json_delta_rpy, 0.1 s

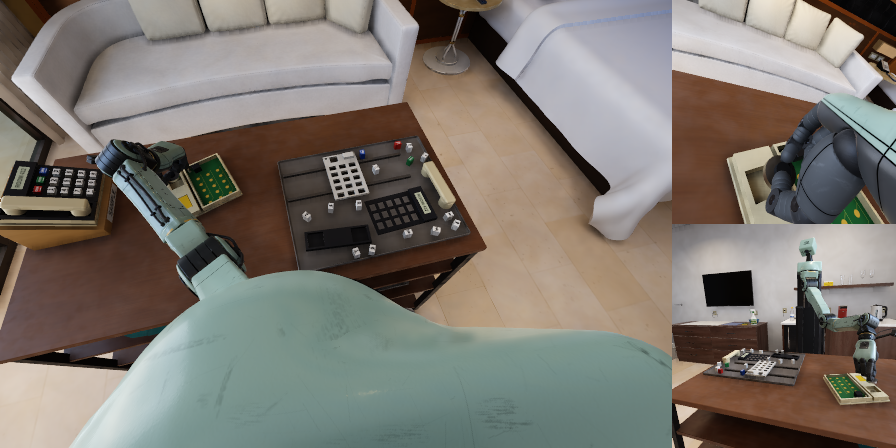R 808 257 866, 12 15 -98, 84 -54 2, 5, tips 22 37 129, 24 70 131, 8 53 79, -14 51 70. Base. Head -20 60. Camera 92 -22 1567, 46 -17 -87, -35 -94 0

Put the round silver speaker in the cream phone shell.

{"arm": {"position": {"x": 0.6, "y": 1.6, "z": -7.4}, "grip": 0.00}}
